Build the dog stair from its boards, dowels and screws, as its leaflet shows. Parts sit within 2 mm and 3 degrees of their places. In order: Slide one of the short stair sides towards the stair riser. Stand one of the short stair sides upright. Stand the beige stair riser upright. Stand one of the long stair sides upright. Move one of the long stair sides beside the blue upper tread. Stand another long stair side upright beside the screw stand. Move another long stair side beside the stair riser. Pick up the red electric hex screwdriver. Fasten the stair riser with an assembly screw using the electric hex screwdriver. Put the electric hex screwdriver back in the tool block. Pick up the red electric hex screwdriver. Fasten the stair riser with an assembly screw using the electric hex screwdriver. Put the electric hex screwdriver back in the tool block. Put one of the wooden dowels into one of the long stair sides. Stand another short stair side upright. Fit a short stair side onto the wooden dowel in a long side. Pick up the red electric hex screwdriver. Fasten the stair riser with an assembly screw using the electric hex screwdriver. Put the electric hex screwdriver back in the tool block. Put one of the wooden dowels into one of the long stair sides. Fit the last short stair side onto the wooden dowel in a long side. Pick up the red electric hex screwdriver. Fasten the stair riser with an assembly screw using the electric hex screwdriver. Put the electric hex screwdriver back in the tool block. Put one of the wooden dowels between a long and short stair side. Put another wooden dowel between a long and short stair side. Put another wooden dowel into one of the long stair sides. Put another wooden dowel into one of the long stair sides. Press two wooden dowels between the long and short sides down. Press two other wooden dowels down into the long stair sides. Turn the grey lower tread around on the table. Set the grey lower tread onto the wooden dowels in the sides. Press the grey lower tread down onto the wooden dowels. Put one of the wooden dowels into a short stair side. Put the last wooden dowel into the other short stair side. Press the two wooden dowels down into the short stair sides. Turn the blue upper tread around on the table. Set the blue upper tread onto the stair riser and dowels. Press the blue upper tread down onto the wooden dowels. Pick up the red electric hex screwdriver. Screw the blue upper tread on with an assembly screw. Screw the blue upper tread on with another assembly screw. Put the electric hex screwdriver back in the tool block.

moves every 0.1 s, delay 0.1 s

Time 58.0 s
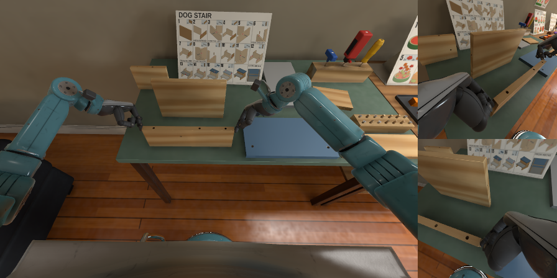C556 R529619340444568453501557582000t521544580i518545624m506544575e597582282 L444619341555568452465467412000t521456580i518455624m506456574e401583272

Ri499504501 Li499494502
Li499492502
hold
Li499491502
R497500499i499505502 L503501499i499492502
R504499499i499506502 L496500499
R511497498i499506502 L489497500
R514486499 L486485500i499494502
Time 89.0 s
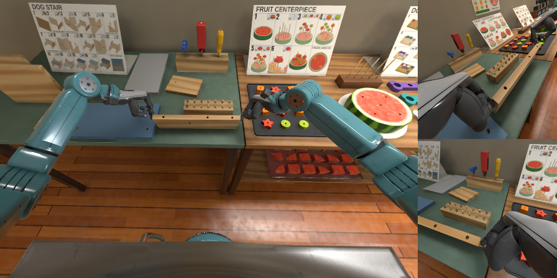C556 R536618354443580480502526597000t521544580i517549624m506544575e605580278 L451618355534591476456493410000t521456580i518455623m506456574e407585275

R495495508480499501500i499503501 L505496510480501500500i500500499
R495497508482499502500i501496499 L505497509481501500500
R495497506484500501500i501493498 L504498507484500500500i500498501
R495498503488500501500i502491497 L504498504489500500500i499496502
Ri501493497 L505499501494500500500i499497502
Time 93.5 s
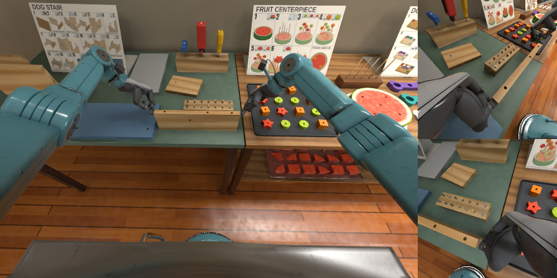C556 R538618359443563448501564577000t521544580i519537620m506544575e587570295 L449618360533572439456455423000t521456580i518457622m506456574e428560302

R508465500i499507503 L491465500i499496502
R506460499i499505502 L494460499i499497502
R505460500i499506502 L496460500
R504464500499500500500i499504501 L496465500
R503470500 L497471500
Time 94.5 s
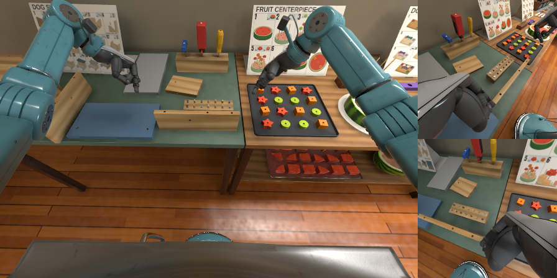C556 R542591359442563448501565576000t521544580i518547624m506544575e593560297 L444591360533572439456455422000t521456580i517453624m506456574e420554301

hold
Li500498500
Lt500500511i499488503m500500506
Lt498512533i499468505m499495525
Lt495539542i501452501m498471544
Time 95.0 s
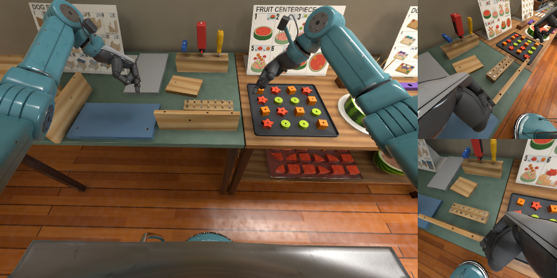C556 R542591359442563447501565576000t521544580i518546624m506544575e593560297 L445591360533572439456455423000t521456587i517445626m506457578e420554301

Lt495551531i504456497m497448542
Lt497543511i505472495m498447524
Lt499524499m501467506
Lm501483500
hold
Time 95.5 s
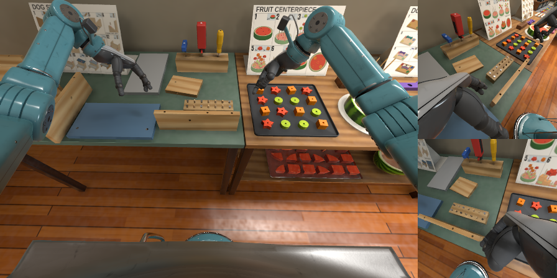C556 R542591359442563447501565576000t521544580i518546624m506544575e593560297 L445591360533572439456455423096t516510624i521395624m503399625e420554301

hold
R506492495505498495500 L512504499504498503500t500494501i500506501m500503500
R512484489511497490500 L524508498509495507500t500488501i500512501m500509500
R515479485514496488500 L533510496512494509500t499485501i500515501m500512500
R516480485513495488500e526492488 L537510496513493509500t499487500i500513500m500512500
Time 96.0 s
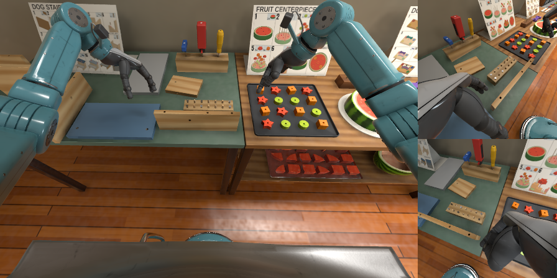C556 R547586355452575454505554584000t521544580i518546624m506544575e600560294 L453594360530581449464460416081t516501624i521406625m504402625e417564297

R515480486513495488500 L539512496513493510500t500488500i500512500m500512500e499522488
R515480486513496489500 L539512496513493510500t500494500i500510500m500512500
R515480485513496489500 L539511496513493510500t500494500i500505500m500511500
R515481485513495488500 L540512496513493509500t500495500i500503500m500505500
R515481486513495488500 L540513496513493509500m500503500
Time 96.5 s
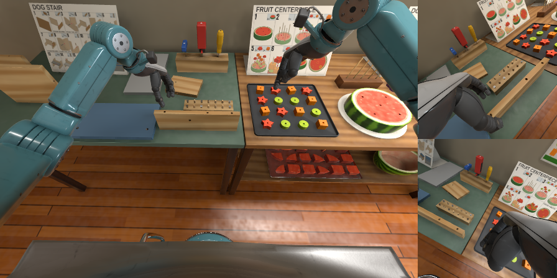C556 R555578349471591470507533594000t521544580i518546624m506544575e610556290 L471600359520593470480474405055t515489624i521419625m504419625e419572293

R515481485513495488500 L539513496513493510500i500504500
R515481485513496488500 L538512496513493510500i500501500
R515482485513496488500 L536512496513494510500t500496500i500503500m500502500
R514483486512496489500 L531510497511495508500t500499500i500499500m500501500
R512485488510496490500 L524508498509496506500
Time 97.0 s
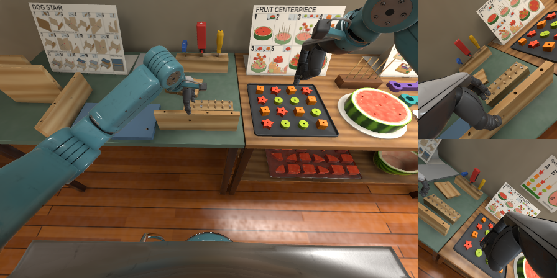C556 R563568342493599492504508600000t521544580i518546624m506544575e618551283 L489607358505600494495494400048t515484624i521422625m504421625e430579293

R507491493506497494500 L514505499505498504500t500502500
R503497498502499498500 Lt500501500
hold
hold
hold
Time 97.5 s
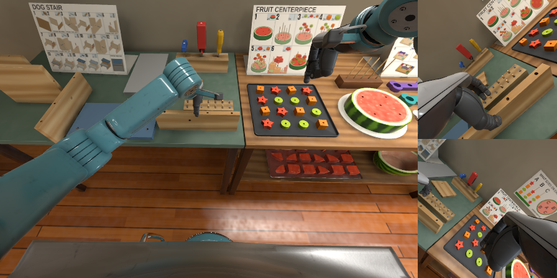C556 R566565340500600500501500600000t521544580i518546624m506544575e622549280 L494608358500600500497500400049t515485624i521421625m504421625e436580293

L497511500500499500500
L495522500
L496529499
L499528500
L500525500
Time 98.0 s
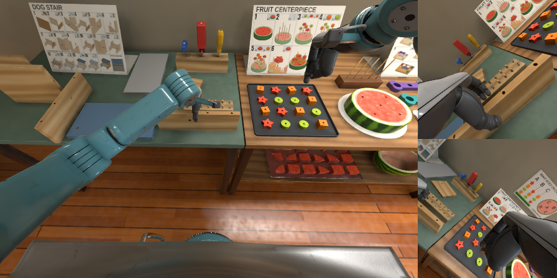C556 R566565340500600500501500600000t521544580i518546624m506544575e622549280 L493617358500600500498500400049t515485624i521421625m504421625e435583291

L500519500
L500511499
hold
hold
L500500500t500497500i500503500m500503500
Lt500495500i500505500m500505500
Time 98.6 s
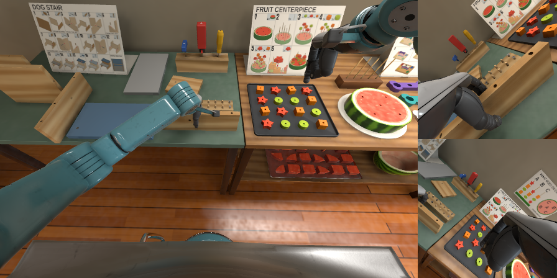C556 R566565340500600500501500600000t521544580i518546624m506544575e622549280 L493624358500600500498500400049t515485624i521421625m504421625e435586288

Li500505500m500505500
Lt500496500i500505500m500505500
Lt500496500i500505500m500505500
Lt500496500i500505500m500505500
Lt500496500i500505500m500505500
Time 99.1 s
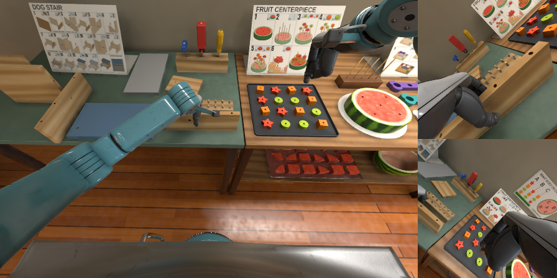C556 R566565340500600500501500600000t521544580i518546624m506544575e622549280 L493624358500600500498500400034t515478624i521430625m504430625e435586288

Lt500496500i500505500m500505500
Lt500496500i500505500m500505500
Lt500495500i500505500m500505500
Lt500495500i500505500m500505500
Lt499495500i500505500m500505500
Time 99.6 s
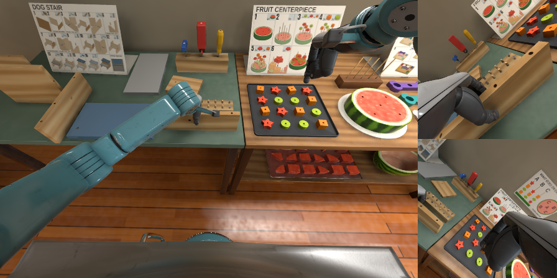C556 R566565340500600500501500600000t521544580i518546624m506544575e622549280 L493624358500600500498500400021t516473625i521437625m504437625e435586288

Lt499495500i500505500m500505500
Lt500495500i500506500m500505500
Lt500496499i500503499m500501499
Lt501489497i500506498m500503498
L500501500t502483494i499509496m500504497
Lt502482494i499510496m500506497
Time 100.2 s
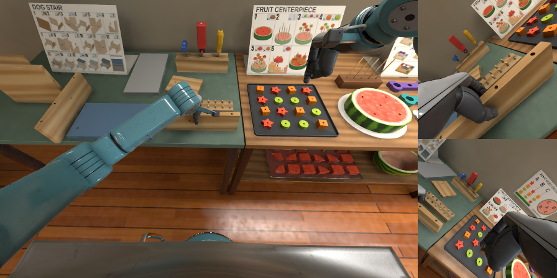C556 R566565340500600500501500600000t521544580i518546624m506544575e622549280 L493624358500600500498500400014t515470625i521441626m504440625e435586288

Lt502482494i499512495m500507497
hold
Li500512496
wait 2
L500494500
L500488500
L501481501
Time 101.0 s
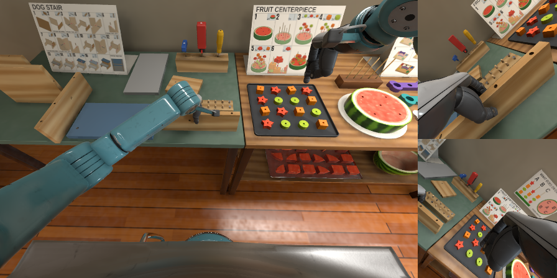C556 R566565340500600500501500600000t521544580i518546624m506544575e622549280 L493623358500600500498500400013t516468624i522441626m504440625e435585288

L501477500e498491508
L500477500
L500481500
L500489500499500500500
hold
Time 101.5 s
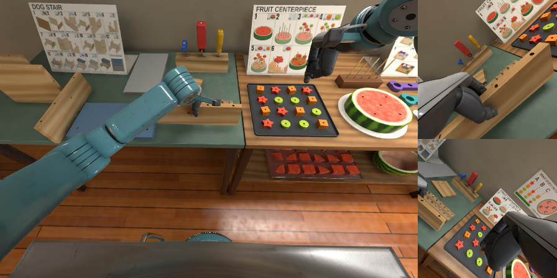C556 R566565340500600500501500600000t521544580i518546624m506544575e622549280 L493613358500600500498500400012t516468624i522441626m504441625e435582291

hold
hold
L500488500
L500475500
R500500499 L500464500
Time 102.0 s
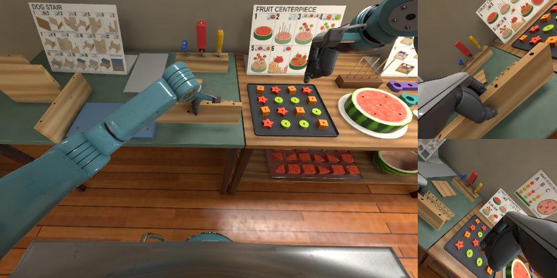C556 R566565340500600500501500600000t521544580i518546624m506544575e622549280 L493610358500600500498500400012t516468624i522441626m504441625e435581292

L500460500
L500455500e502478514
R500500500 L501453500e497470517
L500452500e498468517
L500454500e498468515
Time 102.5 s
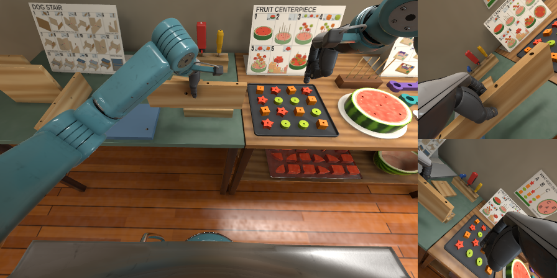C556 R566565340500600500501500600000t521544580i518546624m506544575e622549280 L493585358500600500498500400012t516468624i522441626m504441625e435568300

L500459500e498469512
L500465500e500474509
L500472500e502481506
L500478500e500483505
L500487500e498488503
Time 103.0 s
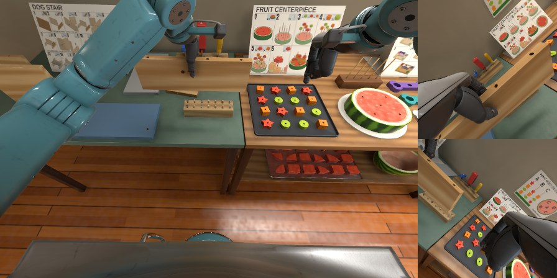C556 R566565340500600500501500600000t521544580i518546624m506544575e622549280 L493570358500600500498500400012t516468624i522441626m504441625e435557304

L500494500t500483495m501507498
hold
hold
hold
B501502500
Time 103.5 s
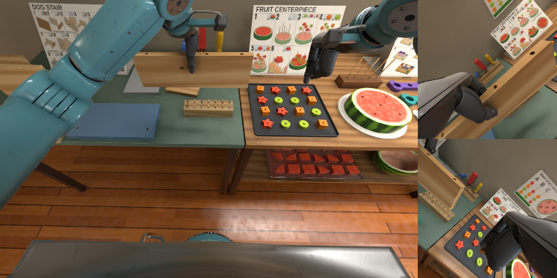C556 R566565340500600500501500600000t521544580i518546624m506544575e622549280 L493568358500600500498500400013t515469625i522441625m504441626e435554305

B502506500
Lt502482494 B504512500
B506519500
B508525500
B510530500
